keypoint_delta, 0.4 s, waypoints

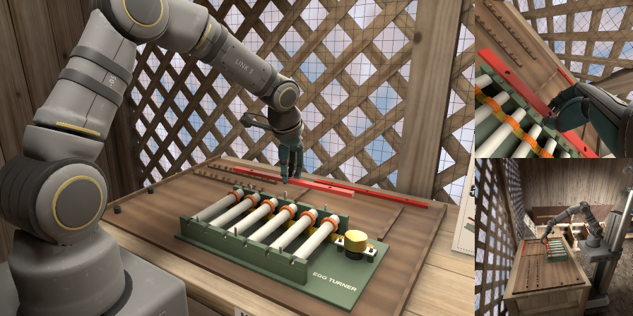R 104 322 757, -12 98 -16, 58 20 79, 13, tips 13 27 105, 18 52 105, 3 53 105. Base. Camera 1300, -1 34 94, 100 4 0

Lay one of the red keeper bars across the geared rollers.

R496517502507503510492498489t500507498i500496499m500498499 B500500500
